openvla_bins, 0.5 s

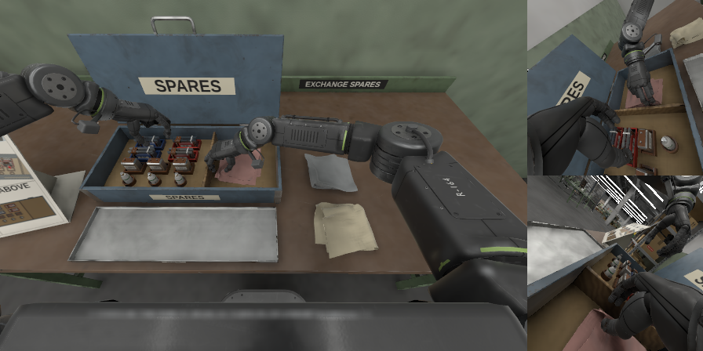R -133 -21 611, -25 55 80, -97 -15 -20, 27, tips 13 21 104, 20 58 105, 5 62 106, -9 34 56, -18 33 50. L -279 -98 516, 0 57 82, -77 52 -36, 40, tips 13 -13 104, 20 -66 105, 5 -66 105, -8 -34 55, -18 -33 50. Base. Head 0 55. Camera 548, 0 -57 -82

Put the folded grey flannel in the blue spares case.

130 125 123 128 130 127 77 128 128 128 128 128 128 128 127 128 128 128 128 128 128 128 128 128 128 128 128 128 129 128 128 128 128 128 128 128 128 128 128 128 128 128 128 128 128 128 128 128 128
